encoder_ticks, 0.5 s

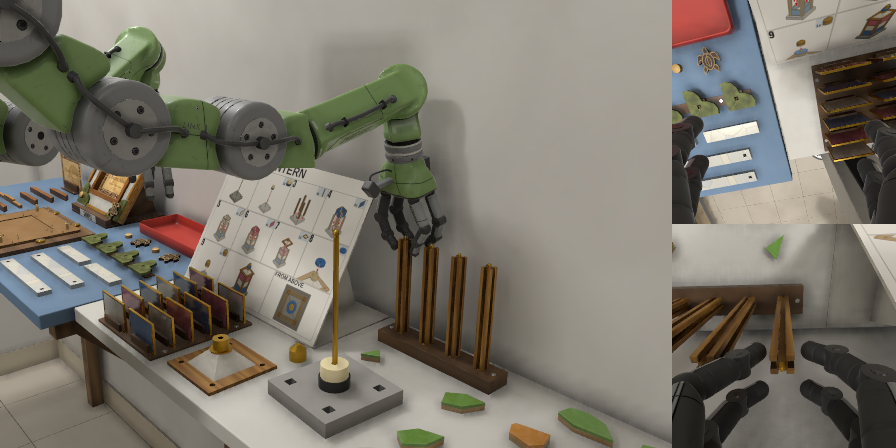R joints -16 42 24 36 143 112 55, 691 -24 185, 17 4 -98, -24 97 0, 27, tips 18 -21 146, 18 22 147, -18 21 147, -18 -21 147. L joints 36 -39 95 60 70 -159 124, 360 402 223, 0 0 -100, 0 -100 0, 126, tips 18 74 147, 18 -74 147, -18 -74 147, -18 74 147. Torso joints 827. Base. Camera 60 -925 561, 45 84 -30, 88 -47 1
1865,2530,2321,2457,3673,3323,2678,27,18,-21,146,18,22,147,-18,21,147,-18,-21,147,2461,1606,3134,2734,2845,235,3456,126,18,74,147,18,-74,147,-18,-74,147,-18,74,147,827,0,0,2048

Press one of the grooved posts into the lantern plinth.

1865,2529,2321,2457,3673,3324,2678,0,18,-13,147,18,14,147,-18,14,146,-18,-14,146,2461,1606,3134,2734,2845,235,3456,126,18,74,147,18,-74,147,-18,-74,147,-18,74,147,827,0,0,2048
